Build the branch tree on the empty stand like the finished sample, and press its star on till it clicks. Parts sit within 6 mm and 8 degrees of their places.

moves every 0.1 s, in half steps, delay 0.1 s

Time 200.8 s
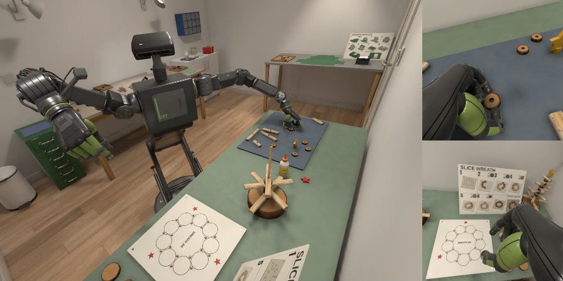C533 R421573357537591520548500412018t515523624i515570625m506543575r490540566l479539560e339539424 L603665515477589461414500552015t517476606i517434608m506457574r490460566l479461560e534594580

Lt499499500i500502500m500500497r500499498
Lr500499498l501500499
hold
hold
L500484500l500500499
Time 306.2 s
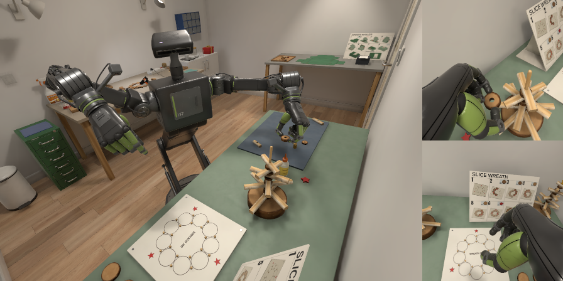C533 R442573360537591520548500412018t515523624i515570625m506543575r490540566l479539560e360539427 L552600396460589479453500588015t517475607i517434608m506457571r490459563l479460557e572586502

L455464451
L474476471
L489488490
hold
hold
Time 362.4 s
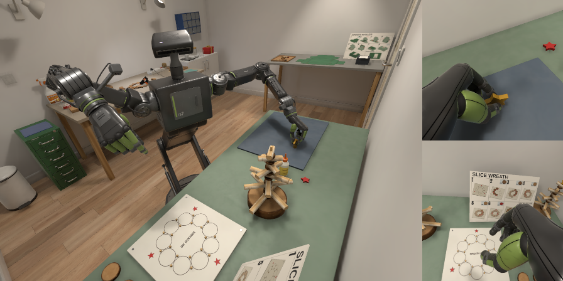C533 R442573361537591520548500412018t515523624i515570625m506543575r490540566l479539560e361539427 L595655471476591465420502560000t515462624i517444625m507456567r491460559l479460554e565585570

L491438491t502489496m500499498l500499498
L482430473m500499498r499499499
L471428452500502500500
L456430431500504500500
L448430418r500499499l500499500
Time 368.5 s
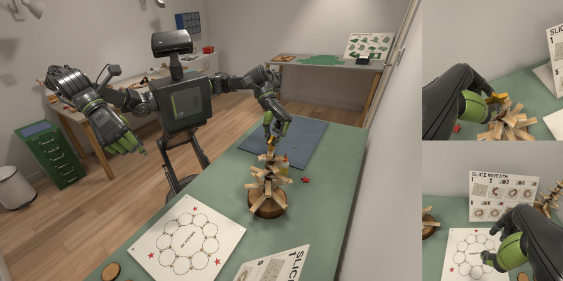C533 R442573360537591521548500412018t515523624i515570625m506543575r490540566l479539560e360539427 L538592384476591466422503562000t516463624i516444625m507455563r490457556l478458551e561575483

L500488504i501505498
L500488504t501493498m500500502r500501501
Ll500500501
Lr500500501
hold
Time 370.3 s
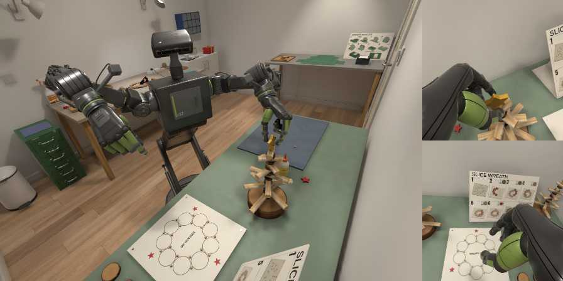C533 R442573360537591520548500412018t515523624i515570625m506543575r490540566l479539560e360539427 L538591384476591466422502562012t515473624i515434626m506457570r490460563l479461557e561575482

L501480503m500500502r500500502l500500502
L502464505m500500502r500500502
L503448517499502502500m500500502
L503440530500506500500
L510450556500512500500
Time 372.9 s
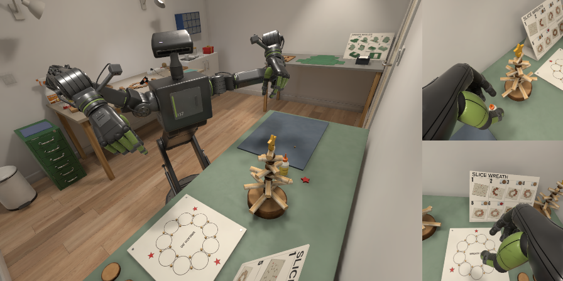C533 R442573360537591520548500413018t515523624i515570625m506543575r490540566l479539560e361539427 L547573441463591480451500587012t515473624i515434626m506457574r490460566l478461559e576577527

done
